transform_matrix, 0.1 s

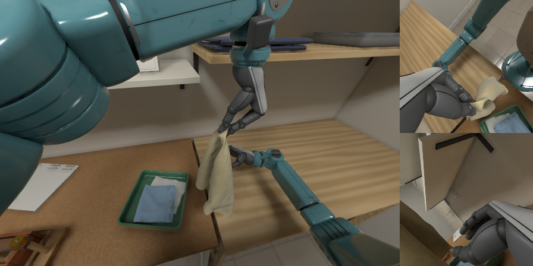R 461 -166 193, -45 89 -2, 88 45 14, 25, tips 15 27 125, 21 67 125, 4 67 125. L 389 -125 410, 5 57 -82, 8 81 58, 0, tips 14 -43 125, 21 -51 126, 4 -49 125. Base. Head -12 38. Camera 162 -18 592, 77 -16 -62, -21 -98 0
right matrix: -0.132 0.885 -0.447 0.461 -0.044 0.446 0.894 -0.166 0.990 0.138 -0.020 0.193; gripper: 0.025; thumb: 0.015 0.027 0.125; index: 0.021 0.067 0.125; middle: 0.004 0.067 0.125
left matrix: -0.996 0.076 0.051 0.389 0.092 0.814 0.574 -0.125 0.002 0.576 -0.817 0.410; gripper: 0.000; thumb: 0.014 -0.043 0.125; index: 0.021 -0.051 0.126; middle: 0.004 -0.049 0.125
base: 0.000 0.000 0.000
head: -0.209 0.664

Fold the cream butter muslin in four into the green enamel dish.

right matrix: -0.149 0.878 -0.455 0.454 -0.063 0.450 0.891 -0.153 0.987 0.161 -0.012 0.193; thumb: 0.016 0.027 0.125; index: 0.021 0.066 0.125
left matrix: -0.996 0.077 0.052 0.389 0.093 0.814 0.574 -0.125 0.002 0.576 -0.817 0.410; thumb: 0.019 -0.076 0.109; index: 0.019 -0.028 0.115; middle: 0.005 -0.040 0.119
head: -0.212 0.664
